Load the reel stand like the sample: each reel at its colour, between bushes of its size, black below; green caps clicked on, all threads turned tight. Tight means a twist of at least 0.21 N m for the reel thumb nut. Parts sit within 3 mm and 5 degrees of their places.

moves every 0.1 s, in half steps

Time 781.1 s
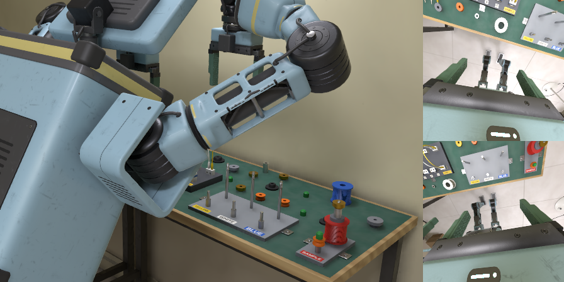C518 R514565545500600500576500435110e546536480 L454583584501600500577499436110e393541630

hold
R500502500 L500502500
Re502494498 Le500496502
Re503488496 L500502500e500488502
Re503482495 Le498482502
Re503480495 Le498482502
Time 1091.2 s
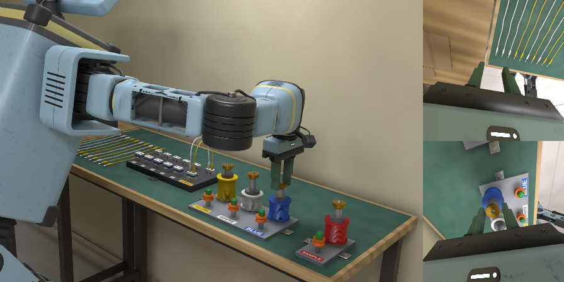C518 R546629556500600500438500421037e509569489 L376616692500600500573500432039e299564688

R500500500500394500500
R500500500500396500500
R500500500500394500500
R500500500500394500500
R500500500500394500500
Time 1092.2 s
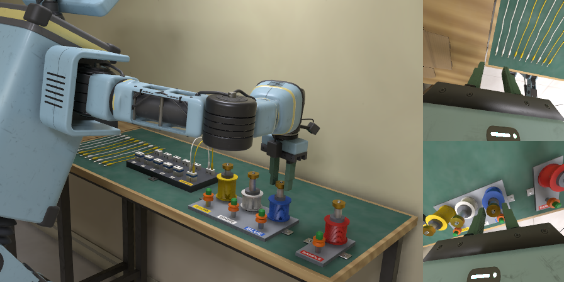C518 R546629556500600500564500423037e509569490 L376616692500600500573500432039e299564688

hold
hold
hold
R500500500500506500500
R500500500500542500500
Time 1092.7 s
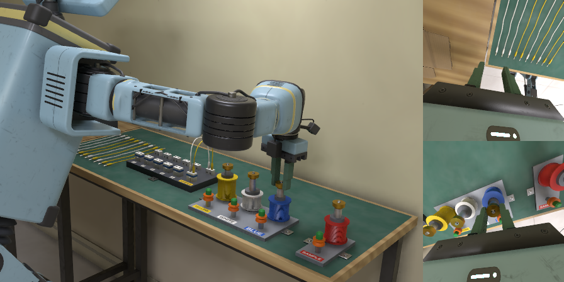C518 R546629556500600500563500422027e509569490 L376616692500600500573500432039e299564688

R500500500500582500500e502494500
R500500500500600500500
R500500500500604500500
R500500500500604500500
R500500498500604500500
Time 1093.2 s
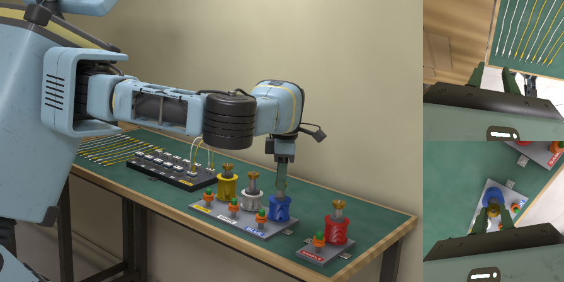C518 R546629557500600500491500400027e509569490 L376616692500600500573500432039e299564688

R500500498500604500500
R500500498500604500500
R500500498500604500500
R500500498500604500500
R500500498502606500500e499496496
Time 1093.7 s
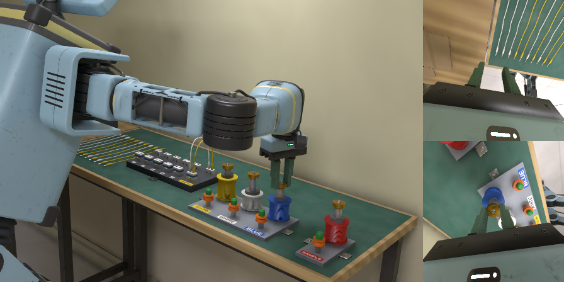C518 R546629557500600500409500458027e509569490 L376616692500600500573500432039e299564688

R498500498502606500500
R498500498500604500500
R498500498500602502500
R498500498500604502500
R498500498500606502500
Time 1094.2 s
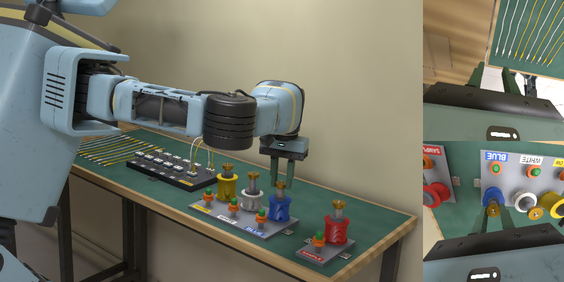C518 R547629557500600500414500551027e509569490 L376616692500600500573500432039e299564688

R496500497502604502500
R496500497502604502500e499496496
R496500497500604502500
R496500497500600502500
R498500500500566500500
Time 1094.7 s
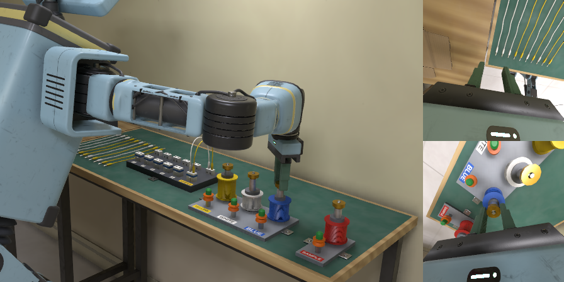C518 R546630556500600500480500598029e509569489 L376616692500600500573500432039e299564688

R502500500500528500500
hold
hold
R500500498500526500500
R500500498500546500500
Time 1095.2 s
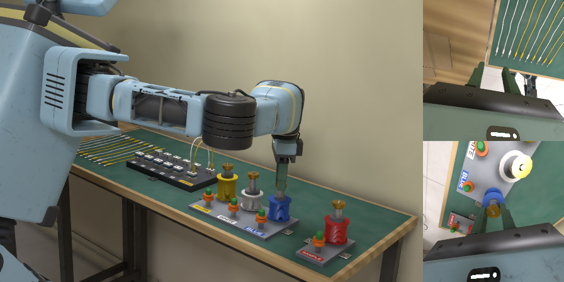C518 R546630557500600500507500600029e509569489 L376616692500600500573500432039e299564688

R500500498500536500500
hold
hold
hold
R500500498500534500500
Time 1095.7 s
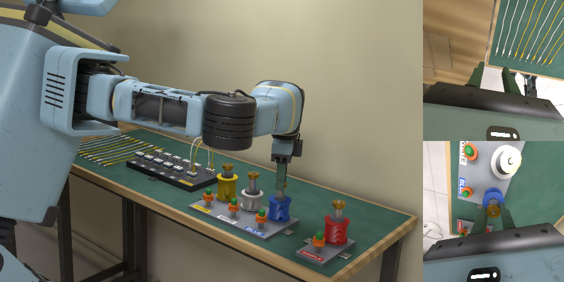C518 R546629557500600500523500597028e509569489 L376616692500600500573500432039e299564688

R500500498500564500500
R500500498500548500500
R500500498500520500500
hold
hold
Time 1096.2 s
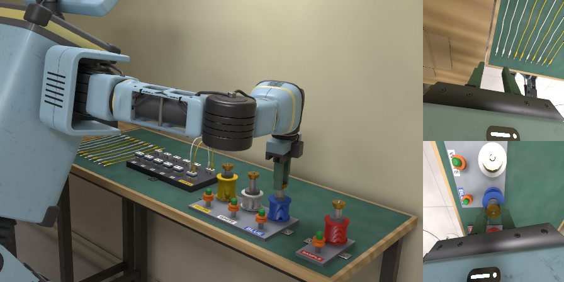C518 R546629557500600500551499586028e509569489 L376616692500600500573500432039e299564688

R498500498500504500513
hold
hold
hold
R500492502
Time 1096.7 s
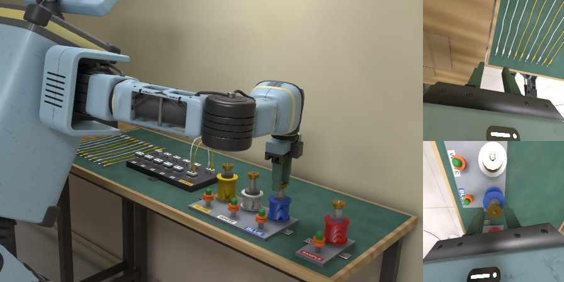C518 R546629556500600500552500585041e509569489 L376616692500600500573500432039e299564688

R500474502500498500500
R485462515500490500500
R457458540500480500500e511488516
R435460560500472500529e516488530
R426464567498468500500e519492536
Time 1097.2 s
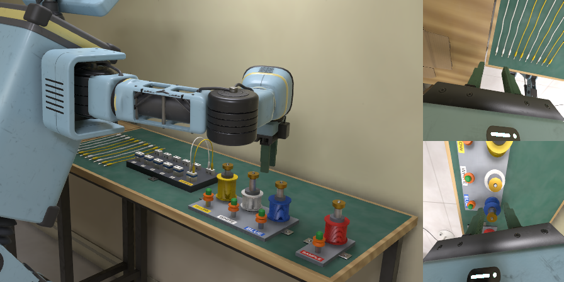C518 R536620566501600500538499592049e510567492 L376616692500600500573500432039e299564688

R423472568500468502500e522496545
R423474570500470502500e524494554
R423476570500472500500e524492556
R421476570500470500500
R421474570500470500500
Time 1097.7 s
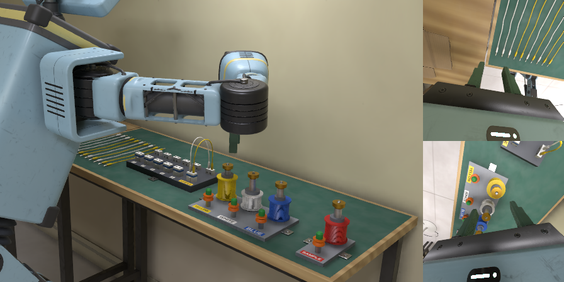C518 R516613585501600500511500599070e517566506 L376616692500600500573500432039e299564688

R423476570500470502500
R428480565500474502500
R438482557502478500500
R453486544502482500500
R470490527500488500500
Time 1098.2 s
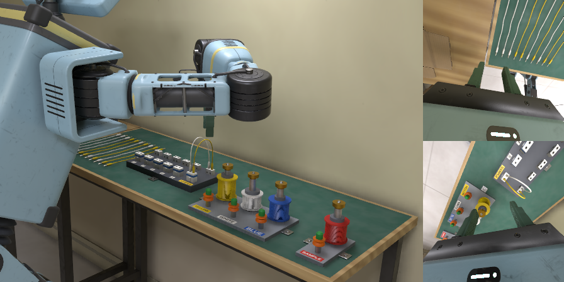C518 R500608600500600500490500599070e520564526 L376616692500600500573500432039e299564688

R485494515500494500500
R495498507
hold
hold
hold
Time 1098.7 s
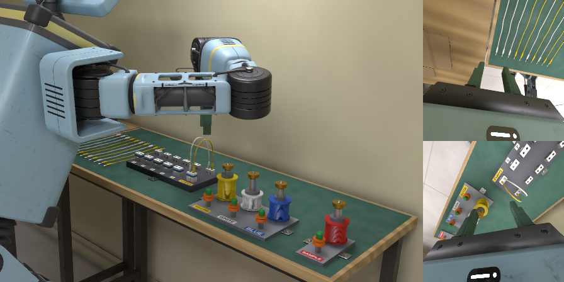C518 R498607601500600500488500599070e521563528 L376616692500600500573500432039e299564688

hold
hold
hold
hold
hold
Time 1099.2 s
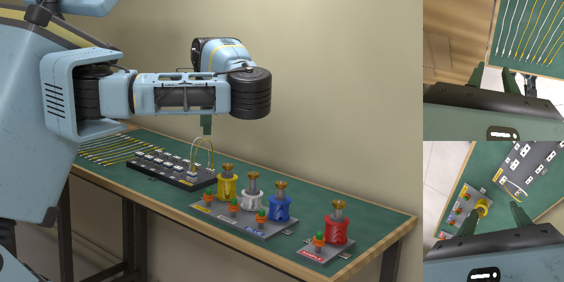C518 R498607601500600500488500599070e521563528 L376616692500600500573500432039e299564688

done
